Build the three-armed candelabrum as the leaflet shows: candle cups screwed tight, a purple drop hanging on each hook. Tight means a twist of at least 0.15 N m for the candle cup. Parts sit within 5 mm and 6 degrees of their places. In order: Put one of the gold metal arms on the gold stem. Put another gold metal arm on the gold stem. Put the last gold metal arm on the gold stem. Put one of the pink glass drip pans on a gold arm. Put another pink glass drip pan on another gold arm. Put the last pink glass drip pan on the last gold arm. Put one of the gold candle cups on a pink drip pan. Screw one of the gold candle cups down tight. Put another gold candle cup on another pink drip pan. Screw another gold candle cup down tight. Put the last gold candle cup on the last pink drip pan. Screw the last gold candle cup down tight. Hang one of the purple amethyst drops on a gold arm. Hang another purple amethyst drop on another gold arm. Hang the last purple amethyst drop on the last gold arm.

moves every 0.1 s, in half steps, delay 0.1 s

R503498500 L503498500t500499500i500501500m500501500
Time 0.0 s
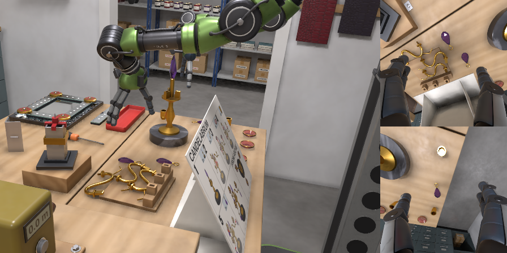C522 R501597619497600501485499599126t500425646i512574647m488574647e579524602 L462597506500600500571500570126t500575645i512426647m488426647e533517483

Lt500491500i500509500m500509500
Lt500488500i500512500m500512500
Lt500489500i500511500m500511500
Lt500489500i500511500m500511500
Lt500489500i500511500m500511500
Lt500489500i500511500m500511500
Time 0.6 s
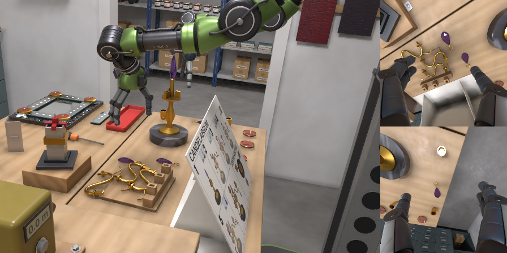C522 R501597619497600501485499599126t500425646i512574647m488574647e578524602 L462597507500600500571500570102t500560646i512441647m488441647e532516483

Lt500489500i500511500m500511500
Lt500489500i500511500m500511500
Lt500489500i500511500m500511500
Lt500489500i500511500m500511500
Lt500489500i500512500m500512500
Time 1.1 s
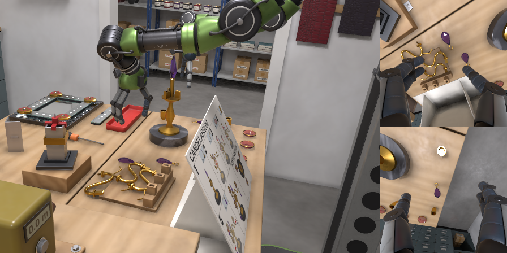C522 R501597619497600501485499599126t500425646i512574647m488574647e578524602 L462597507500600500571500571065t500542646i512459647m488459647e532516483

Lt500488500i500512500m500512500
Lt500488500i500512500m500512500
Lt500487500i500513500m500513500
Lt500487500i500513500m500513500
Lt500495499i500504499m500504499
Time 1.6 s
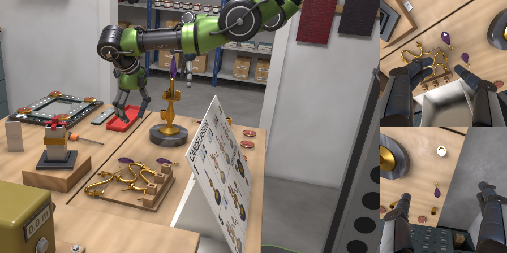C522 R501597619497600501485499599126t500425646i512574647m488574647e578524602 L462597507500600500571500571030t500524646i512477647m488477647e532516483

Lt500484494i500512496m500512496
Lt500495499i500504499m500504499
Lt500486495i500512497m500512497
Lt500504503i500499502m500499502
Lt500494498i500505499m500505499
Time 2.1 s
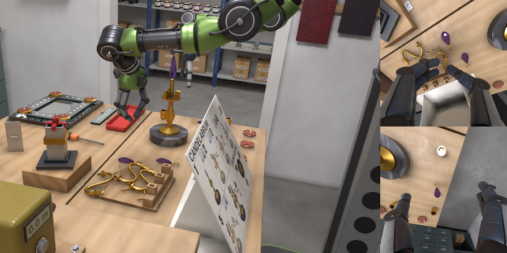C522 R501597619497600501485499599126t500425646i512574647m488574647e578524602 L462597507500600500571500571006t500511642i512488645m488488645e532516483

Lt500508503i500495502m500495502
hold
hold
Lt500503501
hold
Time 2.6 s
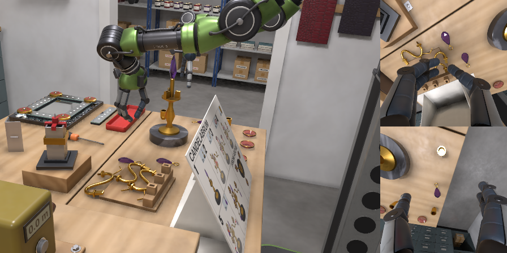C522 R501597619497600501485499599126t500425646i512574647m488574647e578524602 L462597507500600500571500571018t500518645i512483646m488483646e532516483

hold
hold
hold
L506496497
L507494499
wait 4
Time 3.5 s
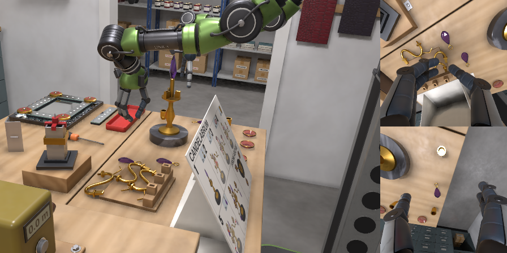C522 R501597619497600501485499599126t500425646i512574647m488574647e578524602 L463597506500600500571500571018t500518645i512483646m488483646e533517482

B503505494
B509516480
B517529464
B523537454
B523537454
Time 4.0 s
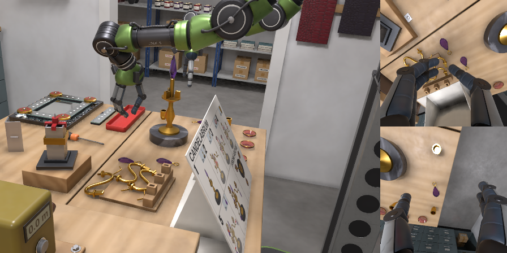C522 R503596623497600501494499600126t500425646i512574647m488574647e577524599 L454596515500600500577500564018t500518645i512483646m488483646e521517484

L496504493 B518529464
B509515482
hold
hold
hold
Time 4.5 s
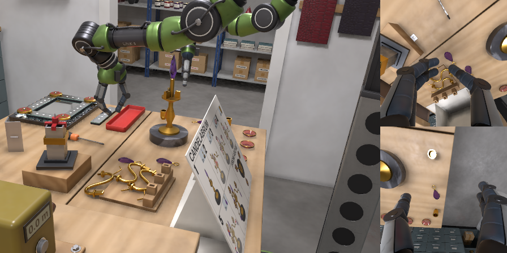C522 R502597625498600501500499600126t500425646i512574647m488574647e576525596 L446597519500600500581500559018t500518645i512483646m488483646e514518485

R503498497
hold
hold
hold
hold
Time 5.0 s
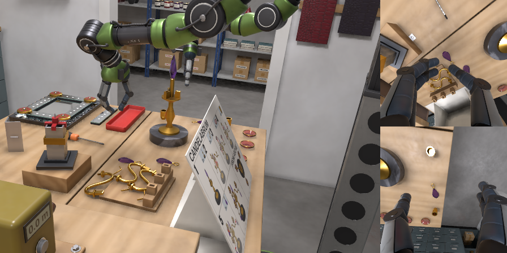C522 R501597625498600501500499600126t500425646i512574647m488574647e575524596 L446597519500600500581500559018t500518645i512483646m488483646e512517485

hold
hold
hold
hold
L517512480501496501500
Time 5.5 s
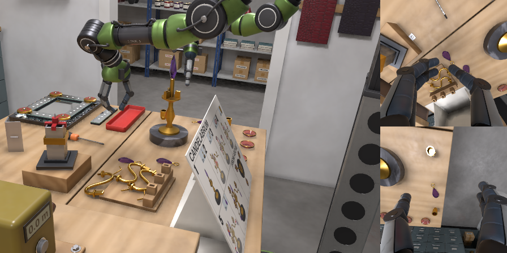C522 R502597625497600501500499600126t500425646i512574647m488574647e576524596 L447596520500600500581500559018t500518645i512483646m488483646e513517485

L533526459501492504500
L557544432501488507500
L571554417501488507500
L579562408500490506500
L577564404500492503500
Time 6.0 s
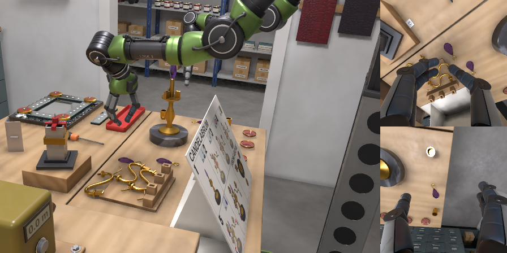C522 R502596625497600501500499600126t500425646i512574647m488574647e576524596 L457605507496600501576502564018t500518645i512483646m488483646e528530477

L576560402500494500500
L578554401500494497500
L579552402499494496500
L576554408499492493500
L559558431
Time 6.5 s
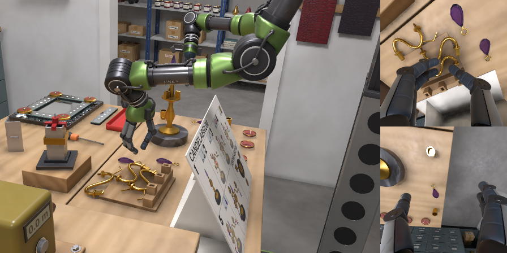C522 R502597625498600501500499600126t500425646i512574647m488574647e575524596 L473617486498600501573501568018t500518645i512483646m488483646e544538469

L536558457499496496500
L518542481
hold
hold
hold
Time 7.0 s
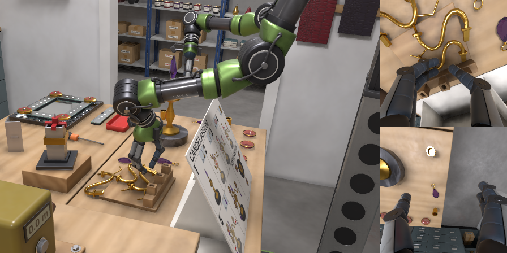C522 R502597625498600501500499600126t500425646i512574647m488574647e575524596 L477626481500600500572500569018t500518645i512483646m488483646e545538467

hold
hold
L503512500
L501526501
L501538501
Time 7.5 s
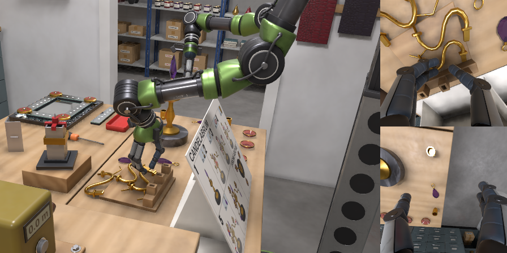C522 R502597625498600501500499600126t500425646i512574647m488574647e575524596 L478627481500600500572500569018t500518645i512483646m488483646e545538467

L501542501
L504540502
L503534500
L503524500
L501514499
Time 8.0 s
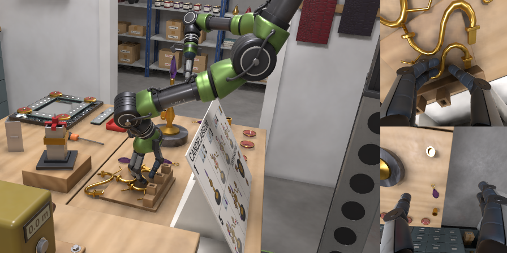C522 R502597625498600501500499600126t500425646i512574647m488574647e575524596 L478635481500600500572500569018t500518645i512483646m488483646e540536467

L501506499
L503502500
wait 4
L500502500
hold
hold
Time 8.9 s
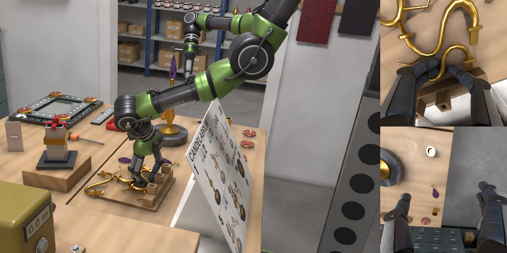C522 R502597625498600501500499600126t500425646i512574647m488574647e575524596 L477636481500600500572500569018t500518645i512483646m488483646e539536468

hold
Lt500497500i500504500m500504500
Lt500496500
Li500505500m500505500
Lt500496500i500505500m500505500
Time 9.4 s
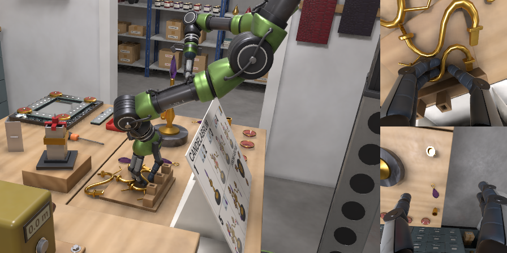C522 R502597625498600501500499600126t500425646i512574647m488574647e575524596 L477636481500600500572500569012t500515645i512486647m488486646e538535468

Lt500496500i500505500m500505500
Lt500496500i500505500m500505500
Lt500498500i500501500m500501500
Lt500497499i500503499m500503499
Lt500493496i500506497m500506497
Lt500490495i500509496m500508496
hold
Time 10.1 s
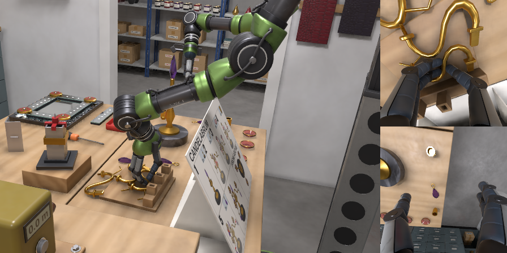C522 R502597625498600501500499600126t500425646i512574647m488574647e575524596 L477636481500600500572500569005t500512644i512490646m488490646e538536468

hold
L506492500
L506482500
L503460500
L501440501
L503418500500498503500
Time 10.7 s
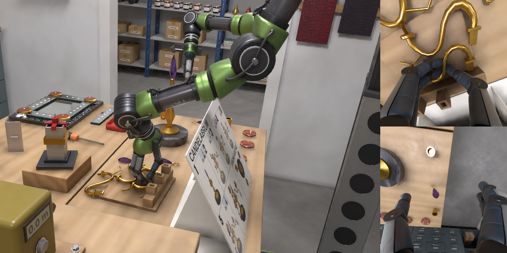C522 R502597625498600501500499600126t500425646i512574647m488574647e575524596 L477633481500600500572500569005t500512644i512490646m488490646e542537468

L506410500497496505500
L506418500497490511500
L507436502496486514500
L507454502495482518500
L507464502493478522500
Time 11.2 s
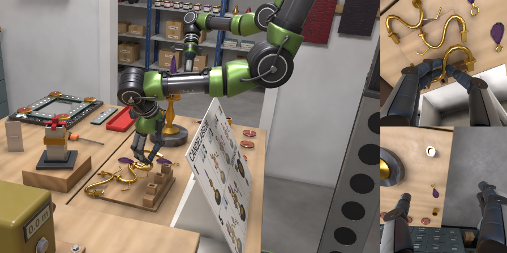C522 R502597625498600501500499600126t500425646i512574647m488574647e575524596 L478617482494600498568506573005t500512644i512490646m488490646e555541467

L510470502493474525500
L510474502491472529500
L511476503491470529500
L511478503491468532500
L510478505491468532500
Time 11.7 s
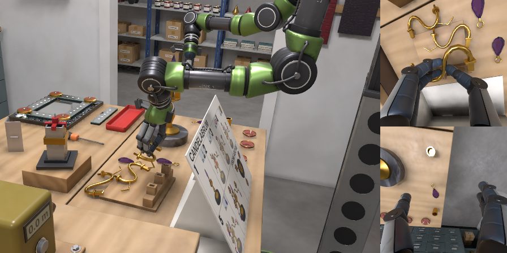C522 R502597625498600501500499600126t500425646i512574647m488574647e575524596 L479612482476597489550522584005t500512644i512490646m488490646e571543467

L511476506491468532500
L511472506490468531500
L512470508490466531500
L511466509488466532500
L512460511488466532500
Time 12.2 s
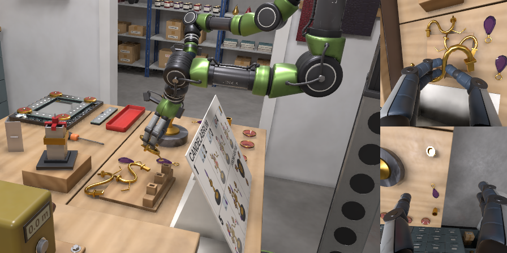C522 R502597625498600501500499600126t500425646i512574647m488574647e575524596 L480606483459587472519538591005t500512644i512490646m488490646e585542465

L512452513487468530500
L513442518487468530500
L513428523486468529500
L515412529486468529500
L518400535483470529500
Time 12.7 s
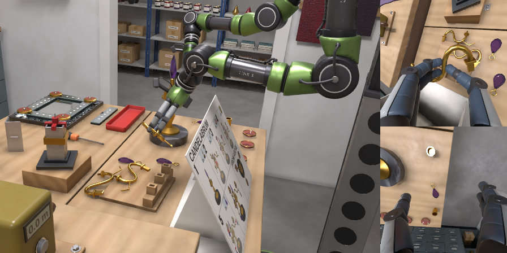C522 R502597625498600501500499600126t500425646i512574647m488574647e575524596 L482595486451575455491547588005t500512644i512490646m488490646e590541459

L521392538480470529500
L525390542479470527500
L527392543479468527500
L530398543479470527500
L532406541479472524500
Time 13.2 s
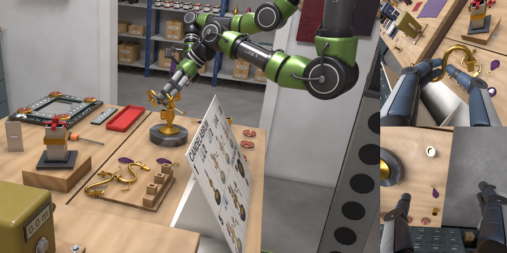C522 R502597625498600501500499600126t500425646i512574647m488574647e575524596 L487572494449557435463554576005t500512644i512490646m488490646e583542458

L531416537479476522500
L528428534482478519500
L524438530485482516500
L520448525486484515500
L517458519488486514500
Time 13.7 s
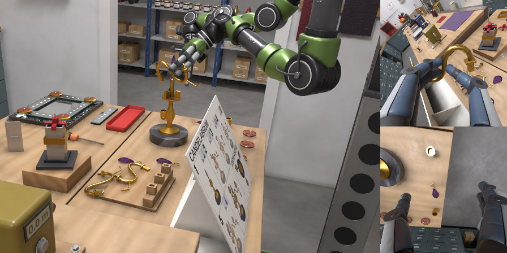C522 R502597625498600501500499600126t500425646i512574647m488574647e575524596 L492556501454540421444556561005t500512644i512490646m488490646e575543466

L515466514489488512500
L511476509492490510500
L507484505495492507500
L504492502
hold
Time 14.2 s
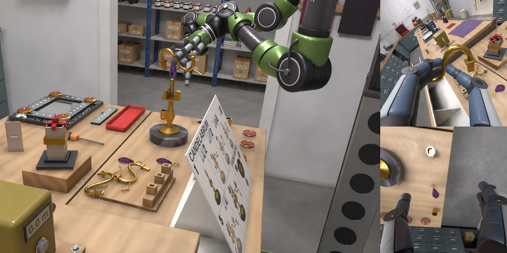C522 R502597625498600501500499600126t500425646i512574647m488574647e575524596 L495550504457532415435555553005t500512644i512490646m488490646e573543470

L501498499499500501500
hold
hold
hold
hold
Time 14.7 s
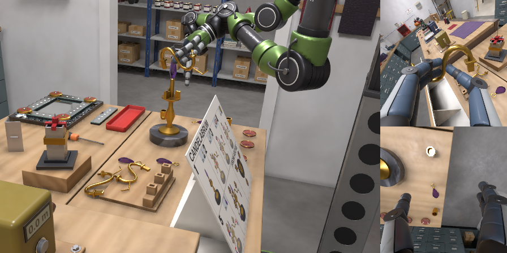C522 R502597625498600501500499600126t500425646i512574647m488574647e575524596 L494550504457531415435555552005t500512644i512490646m488490646e573543470

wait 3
B500497499
B498488496
B495475491
L507496505 B493462486
B491452482
B489444480
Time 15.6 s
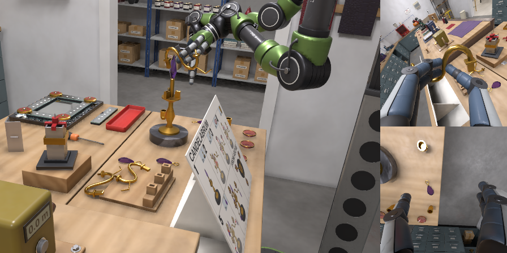C522 R511596637498600502503498600126t500425646i512574647m488574647e587524609 L500550515455531416436555554005t500512644i512490646m488490646e580543483

Lt500492497i500509496m500507498 B488441479
B489441479
B489446480
B491453483
B493463486
